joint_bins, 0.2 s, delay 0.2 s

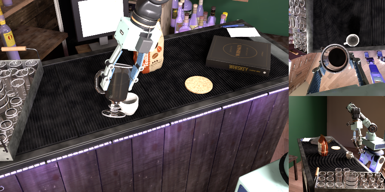R joints -152 -50 -88 102 -48 62 -112, 442 333 176, 8 38 -92, 7 -92 -38, 65. Torso joints 432. Camera -202 554 687, 70 -33 -64, -43 -90 -1

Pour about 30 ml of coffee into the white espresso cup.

128 128 128 128 129 128 129 102 128
